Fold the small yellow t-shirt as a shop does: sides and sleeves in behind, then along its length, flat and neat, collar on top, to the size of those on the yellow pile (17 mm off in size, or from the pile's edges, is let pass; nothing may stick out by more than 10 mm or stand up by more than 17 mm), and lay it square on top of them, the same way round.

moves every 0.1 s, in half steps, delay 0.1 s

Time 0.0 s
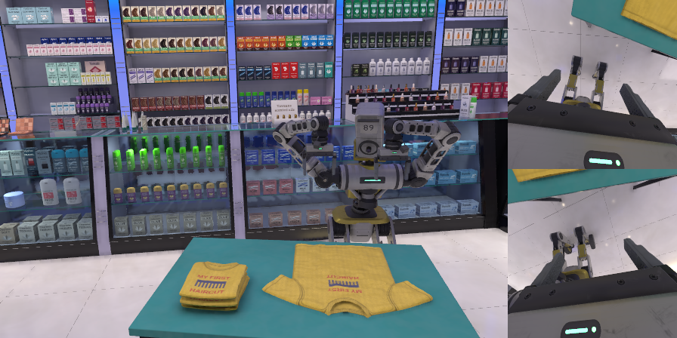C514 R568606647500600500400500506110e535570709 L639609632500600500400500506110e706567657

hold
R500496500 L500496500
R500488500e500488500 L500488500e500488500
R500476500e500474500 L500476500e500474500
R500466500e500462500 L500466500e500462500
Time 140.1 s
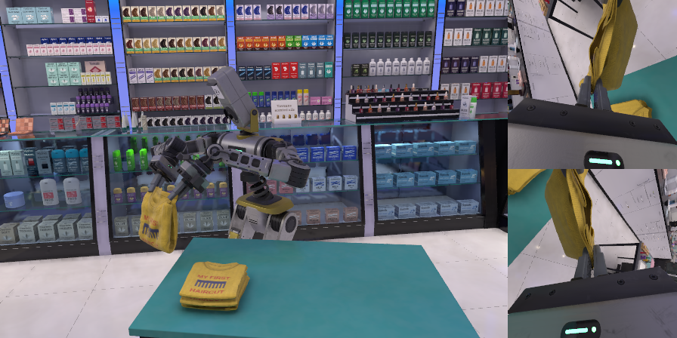C514 R409601578469565430454426451007e394585678 L431601557432565466547574548007e538585575

B507501577
R503500500 B507501579
B507501579
B507500577
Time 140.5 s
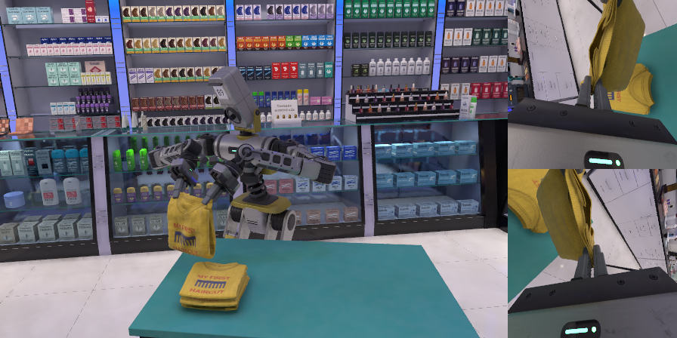C514 R440601556488565425468426441007e401585645 L467601541443565450533574559007e569585588

B507500574
B507500569
B506500562
B505500553
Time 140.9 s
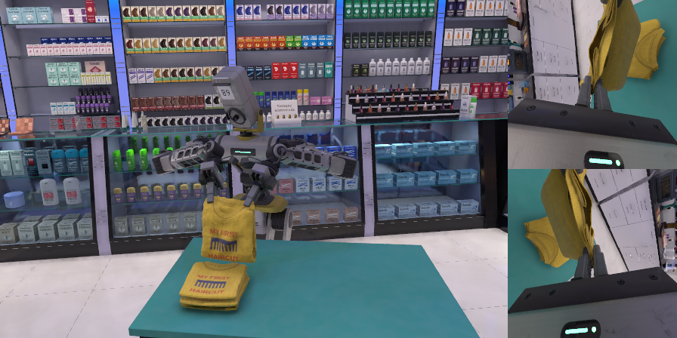C514 R467601545502565424479426436007e409585628 L496601536454565440521574564007e584585599

L497498500 B504501543
R497498500 B503501532
L498500499 B502500521
L497500500
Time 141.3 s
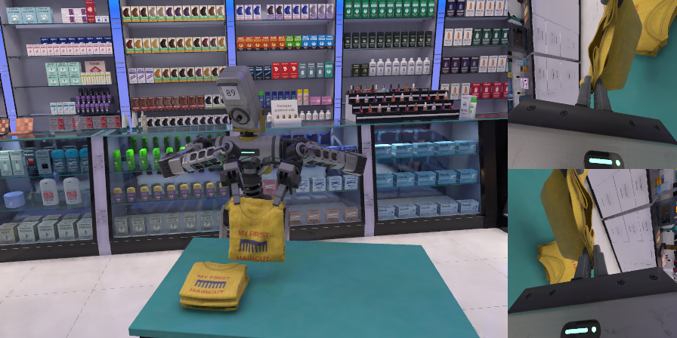C514 R488601540513565425489426434007e419585614 L518601535463565434512574566007e596585611

R496500502
L497500500
hold
R500500500
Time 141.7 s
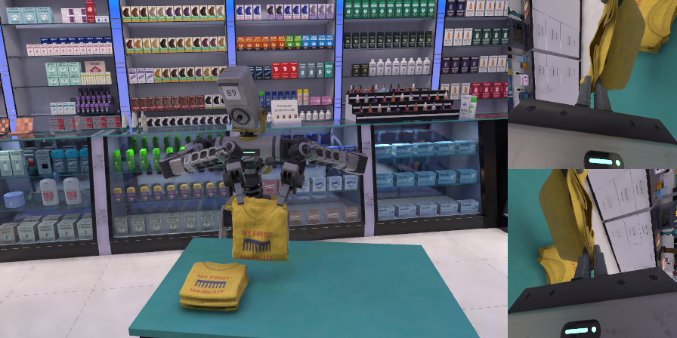C514 R488601541514565425489426434007e419585614 L518601535463565434511574566007e596585610

hold
hold
hold
hold
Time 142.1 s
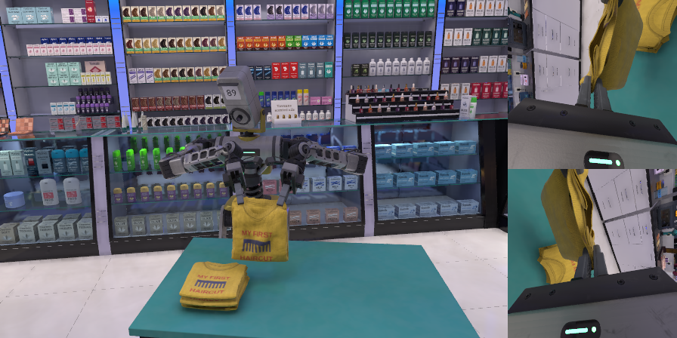C514 R488601541514565425489426434007e419585614 L518601535463565433511574566007e596585611

hold
hold
hold
hold
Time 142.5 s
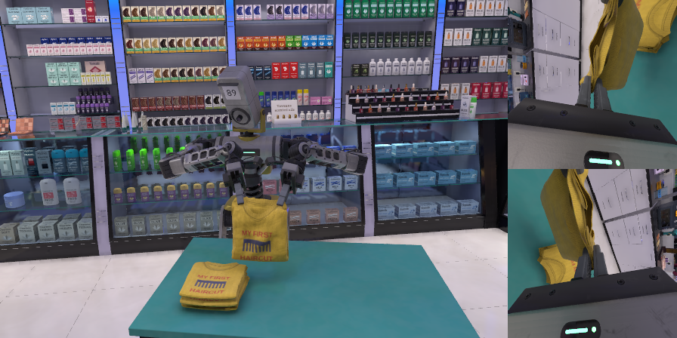C514 R488601541514565425489426434007e419585614 L518601535463565433511574566007e596585611

hold
hold
hold
R498500499 L498500499
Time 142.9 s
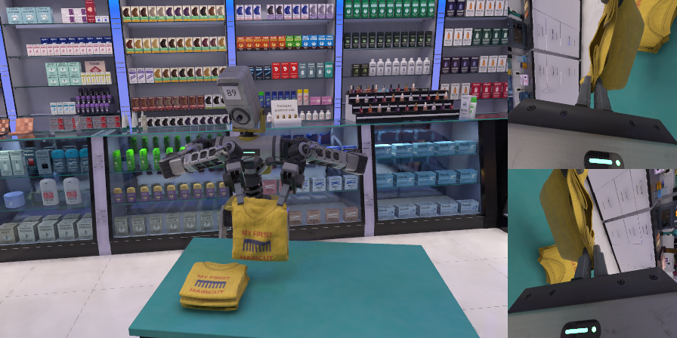C514 R488601541514565425489426434007e419585614 L518601535463565433511574566007e596585611

R495500496 L495500496
R489498492 L490500493
R484498488 L486498489
R479498484 L479498484
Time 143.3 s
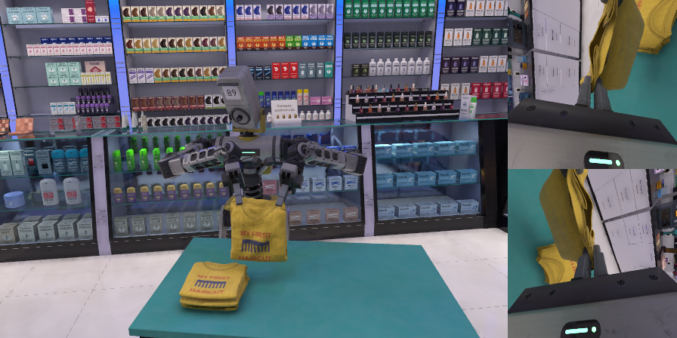C514 R486601539514565425489426434007e418585615 L516601534463565434511574566007e594585609

R476498482 L474498481
R471500478 L470498480
R468500476 L467498477
R467498475 L467498475
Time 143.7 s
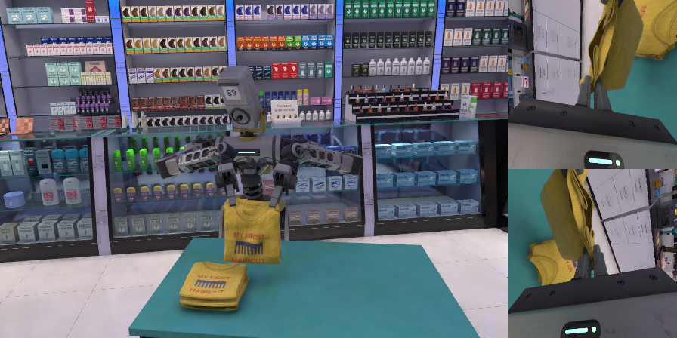C514 R480600534514565425489426434007e415585615 L510600530463565434511574566007e588585605

R468498473 L467498475
R468498473 L467498475
R467500475 L468498473
R467500475 L468498473
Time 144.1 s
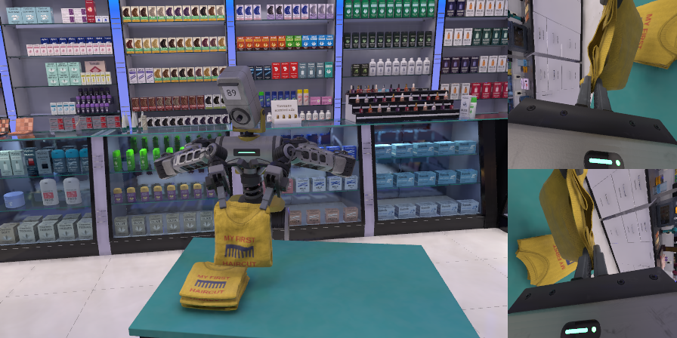C514 R474600529514565425489426434007e414585616 L504600525463565434511574566007e582585601

R467500475 L467500475
R468498473 L468500476
R468500473500498500500 L468500476499498502500
R468498473 L468498473
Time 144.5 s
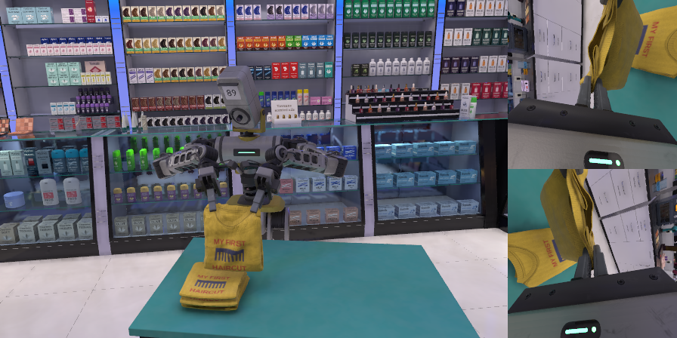C514 R466600523514565425490426434007e412585616 L496600518463565433511574566007e571584597

R467500475 L468500473
R466500472 L468500473
R466502472 L466500472
R463502472 L462502471
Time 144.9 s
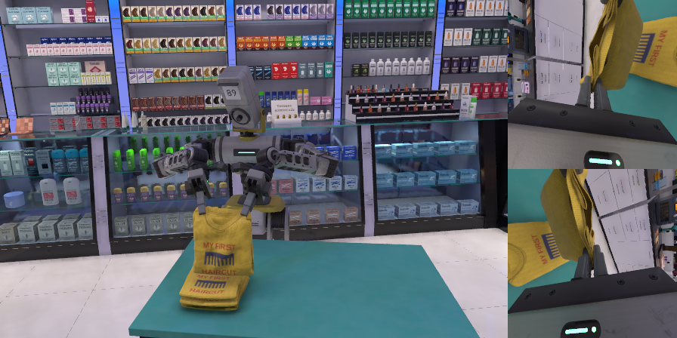C514 R459600518515565425490426434007e412585616 L490600513463565433510574566007e564584595

R460504470 L462504471
R461506468 L462506471
R466508472 L466508472
R474510478 L474512475
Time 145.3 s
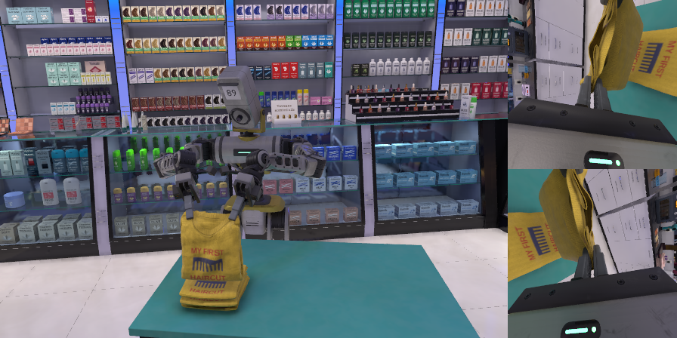C514 R451601511515565425490426434007e414584616 L481601507463565433510574566007e552582594

R482514481 L483512480
R491520486 L491518486
R497524490 L497524490
R499524494 L501526496
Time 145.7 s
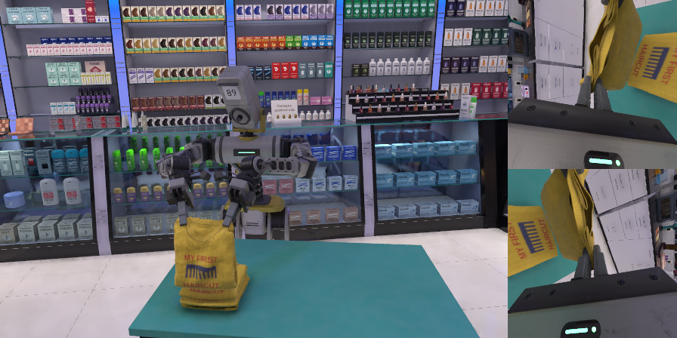C514 R448606508515565425490426434007e416586615 L478606503463565433510574566007e544583594

R498522496 L500522497
R500516497 L500516497
R501510498 L501512498
R500506500
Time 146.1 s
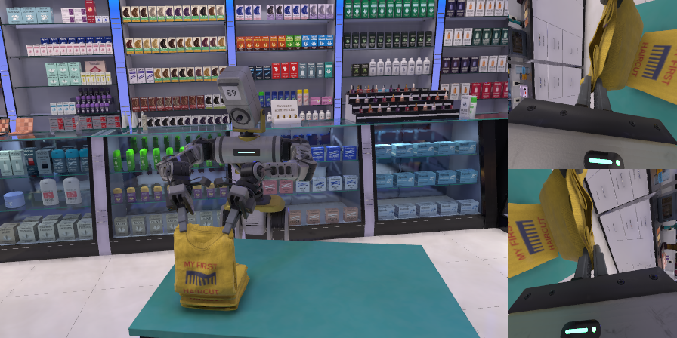C514 R448609507515565425490426434007e417587615 L478609502463565433510574566007e544585594

hold
hold
hold
hold
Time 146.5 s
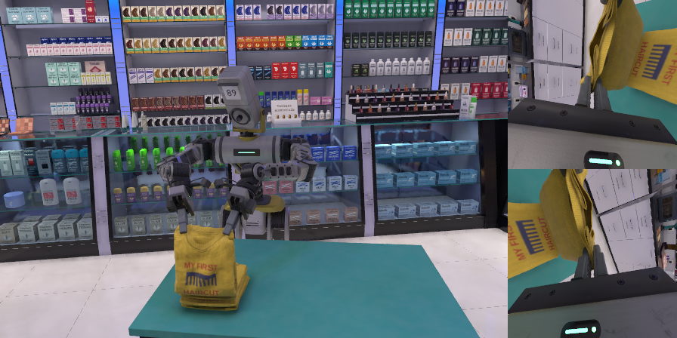C514 R448610507515565425490426434007e417588615 L478609502463565433510574566007e544585594

hold
R502500501 L499502502
R500504503 L500504503
R501508506497498500500 L501508506497500500500
R501512506 L501510506
R501514508496500502500 L501514508496500502500
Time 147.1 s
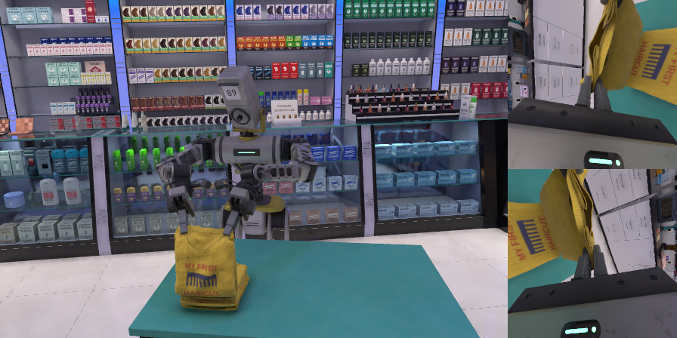C514 R448611508515564424490425435007e415589616 L478611503463564432510575565007e545586594

R502518511494500501500 L502518511494500501500e523510500
R502520517494500501500 L502522517494500501500e529512502
R503520520494500501500 L501518518494500501500e528516503
R503520522492500501500e469516514 L504520521492500501495e532514501
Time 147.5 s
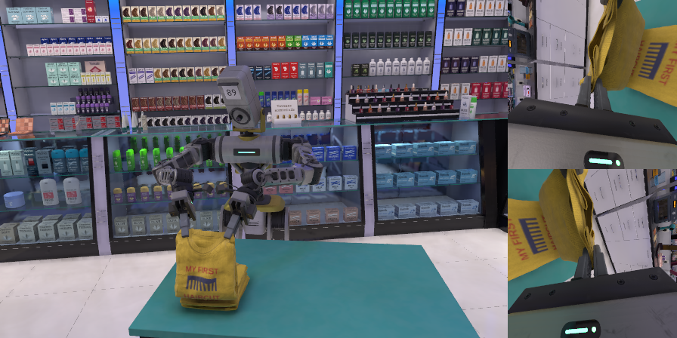C514 R448614510514561422491422438007e411592618 L478614506463561430510578562007e550589594

R503518522492500501500 L505520524492500501500e530518503
R503518525493500502500 L503516525493500502500e529518505
R505516526494500501500 L503516525494500501500
R503518525494500501500 L503518525494500501500
